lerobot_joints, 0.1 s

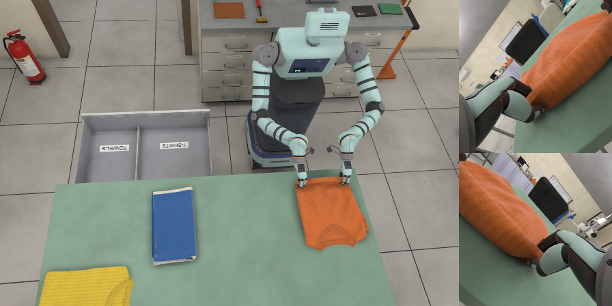R joints 56 15 -18 81 26 -82 56, 694 -112 836, 27 0 -96, 96 0 27, 4, tips 13 35 102, 17 51 105, 4 52 105. L joints 68 33 -49 81 41 -78 81, 692 98 836, 26 -1 -96, -96 0 -26, 4, tips 14 -34 103, 18 -50 104, 4 -51 104. Torso joints 173. Base. Camera 1308 -602 2289, -48 10 -87, 10 99 6
{"right_j1.pos": 55.7, "right_j2.pos": 15.1, "right_j3.pos": -18.0, "right_j4.pos": 80.9, "right_j5.pos": 25.5, "right_j6.pos": -82.5, "right_j7.pos": 56.2, "right_grip.pos": 5, "right_thumb_x.pos": 12.6, "right_thumb_y.pos": 34.7, "right_thumb_z.pos": 102.2, "right_index_x.pos": 16.7, "right_index_y.pos": 51.1, "right_index_z.pos": 104.7, "right_middle_x.pos": 3.5, "right_middle_y.pos": 51.9, "right_middle_z.pos": 104.7, "left_j1.pos": 68.2, "left_j2.pos": 32.9, "left_j3.pos": -48.6, "left_j4.pos": 81.2, "left_j5.pos": 40.5, "left_j6.pos": -78.0, "left_j7.pos": 80.8, "left_grip.pos": 5, "left_thumb_x.pos": 14.2, "left_thumb_y.pos": -34.0, "left_thumb_z.pos": 102.7, "left_index_x.pos": 17.7, "left_index_y.pos": -49.9, "left_index_z.pos": 104.2, "left_middle_x.pos": 4.0, "left_middle_y.pos": -51.0, "left_middle_z.pos": 104.2, "t1.pos": 172.9, "forward.pos": 0.0, "left.pos": 0.0, "turn_left.pos": 0.0}

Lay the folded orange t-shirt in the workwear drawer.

{"right_j1.pos": 55.8, "right_j2.pos": 15.1, "right_j3.pos": -18.0, "right_j4.pos": 80.4, "right_j5.pos": 25.5, "right_j6.pos": -82.3, "right_j7.pos": 56.1, "right_grip.pos": 0, "right_thumb_x.pos": 18.2, "right_thumb_y.pos": 64.8, "right_thumb_z.pos": 84.1, "right_index_x.pos": 16.0, "right_index_y.pos": 27.1, "right_index_z.pos": 92.7, "right_middle_x.pos": 4.0, "right_middle_y.pos": 39.6, "right_middle_z.pos": 99.3, "left_j1.pos": 68.3, "left_j2.pos": 32.7, "left_j3.pos": -48.7, "left_j4.pos": 80.8, "left_j5.pos": 40.5, "left_j6.pos": -77.7, "left_j7.pos": 80.6, "left_grip.pos": 0, "left_thumb_x.pos": 18.1, "left_thumb_y.pos": -66.0, "left_thumb_z.pos": 83.7, "left_index_x.pos": 16.7, "left_index_y.pos": -26.8, "left_index_z.pos": 93.2, "left_middle_x.pos": 4.2, "left_middle_y.pos": -39.5, "left_middle_z.pos": 99.1, "t1.pos": 172.5, "forward.pos": 0.1, "left.pos": 0.1, "turn_left.pos": 0.0}
